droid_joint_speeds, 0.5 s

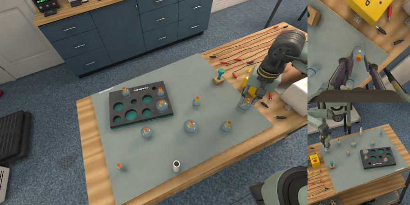R joints 91 104 -70 123 -67 98 -99, 556 -163 92, 0 0 -100, -71 -71 0, 31. Torso joints 572. Base. Camera 296 251 624, 57 -5 -82, -25 -96 -11

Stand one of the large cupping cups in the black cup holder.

[0.00, -0.01, -0.01, 0.01, -0.01, -0.01, 0.00, 1.00, 0.000, 0.000, 0.000, 0.000]
